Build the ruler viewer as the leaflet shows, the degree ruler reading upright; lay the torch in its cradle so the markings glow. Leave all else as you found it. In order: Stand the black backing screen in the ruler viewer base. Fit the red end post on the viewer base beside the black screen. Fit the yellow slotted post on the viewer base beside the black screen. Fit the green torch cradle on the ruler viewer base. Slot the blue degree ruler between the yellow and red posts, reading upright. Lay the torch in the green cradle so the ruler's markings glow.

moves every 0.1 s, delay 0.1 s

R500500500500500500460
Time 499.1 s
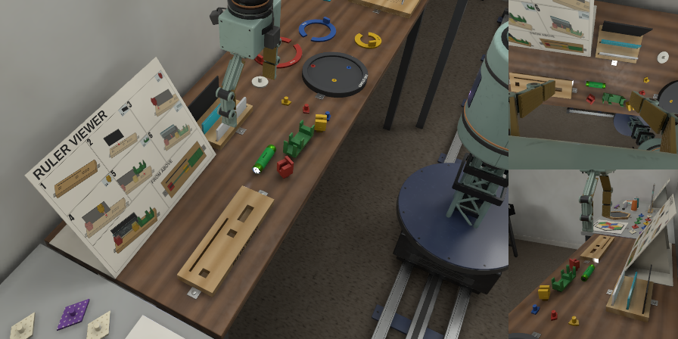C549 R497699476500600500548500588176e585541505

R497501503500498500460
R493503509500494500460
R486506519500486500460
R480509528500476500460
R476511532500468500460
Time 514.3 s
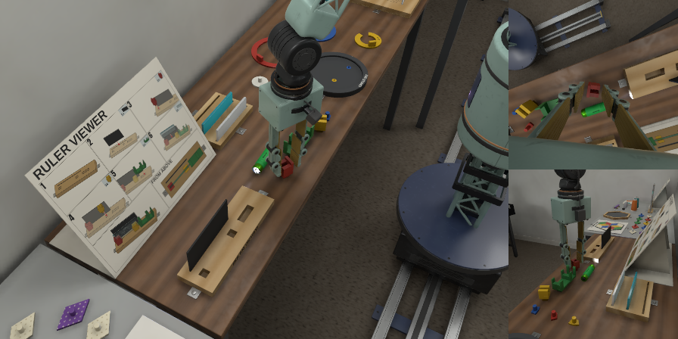C549 R519740464500600500416500446047e577555490

R500502500500500500460
R501500500500500501460
R500500500500500501467
R500500500500500500500
R499498500
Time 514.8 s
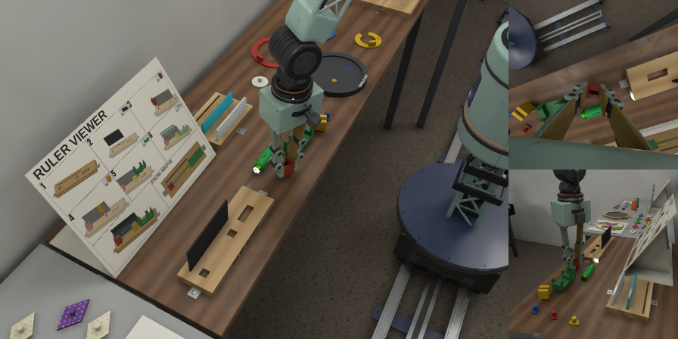C549 R519741464500600500416500446029e576556489

R500491500
R499482498
R495470488500502500500
R489464477500506500500
R485469469500518499500
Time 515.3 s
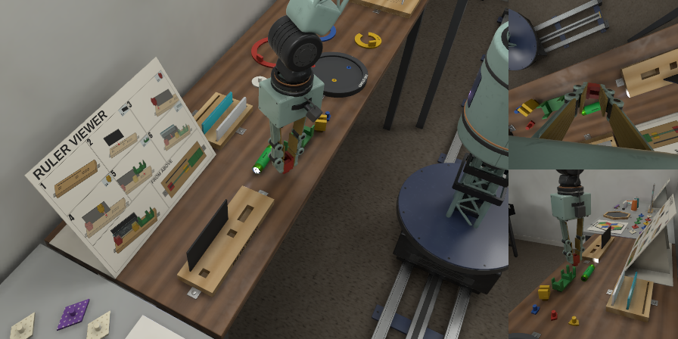C549 R518734462499600500415499447029e580552490

R483481464500530499500
R482491463500536500500
R483494463500538501500
R483497464499538501500
R483499465499537501500
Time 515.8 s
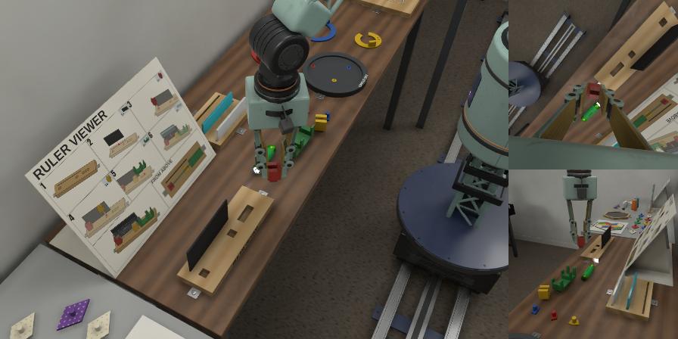C549 R509723442501600501400501505029e581556480

R483501466499537501500
R483501466499538502500
R484501467499538502500
R483501467498538501500
R482502468499538501500
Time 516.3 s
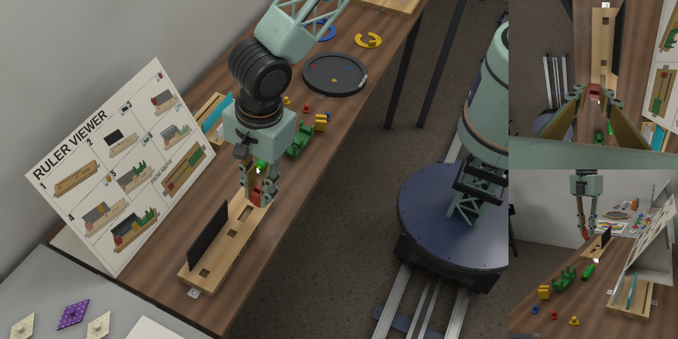C549 R501723425501600501423500564029e579564472

R481502469499538501500
R481502468499538502500
R479501468499538502500
R476501468499537501500
R472502468499537501500
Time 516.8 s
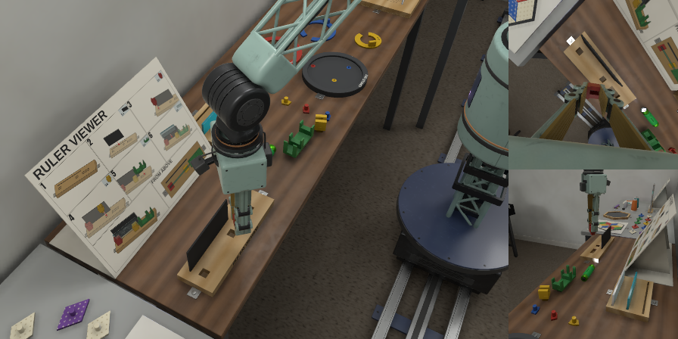C549 R491723408501600501485499599029e574577463

R468504470499536501500
R466507473499533502500
R471515480498523502500
R480522486498512502500
R489521493
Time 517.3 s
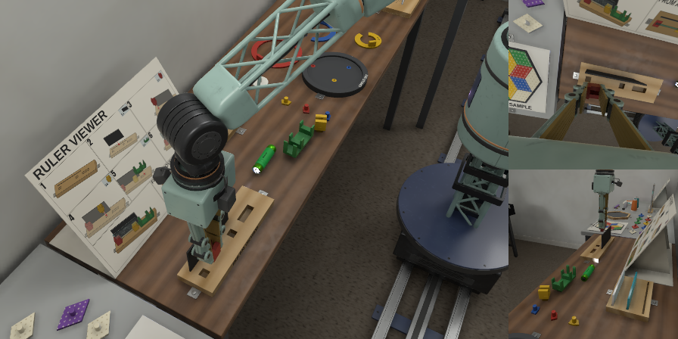C549 R475728392502600501546498589029e564605454

R496516498499501502500
R499507500
hold
hold
hold
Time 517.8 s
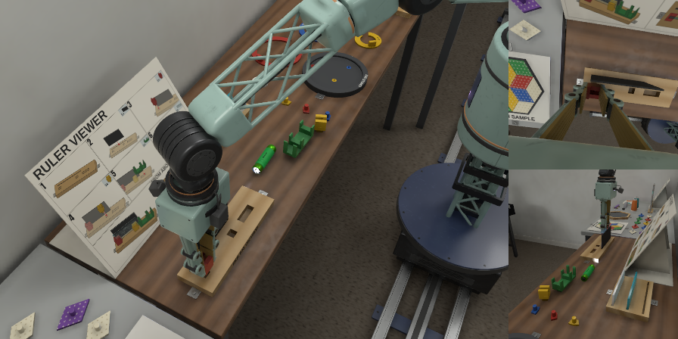C549 R473733391500600500548500588029e564607453

R499503501
R499507501499500500500
R499509501
R500508500
R500509500
